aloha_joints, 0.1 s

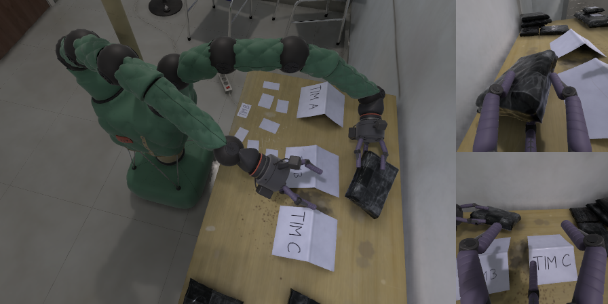R joints -66 73 8 49 90 13 43, 325 666 182, 10 94 -33, 84 10 53, 102. L joints 100 43 11 51 78 86 76, 147 860 70, 96 10 -28, 19 -92 34, 66. Torso joints 10. Camera 587 511 825, -45 -12 -89, -25 97 0
[1.753, 0.743, 0.190, 0.895, 1.355, 1.504, 1.324, 0.65, -1.148, 1.274, 0.146, 0.853, 1.564, 0.228, 0.748, 1.00, 0.010]

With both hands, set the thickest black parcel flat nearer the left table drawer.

[1.766, 0.749, 0.214, 0.880, 1.381, 1.468, 1.120, 0.56, -1.148, 1.277, 0.130, 0.869, 1.543, 0.225, 0.770, 1.00, 0.010]
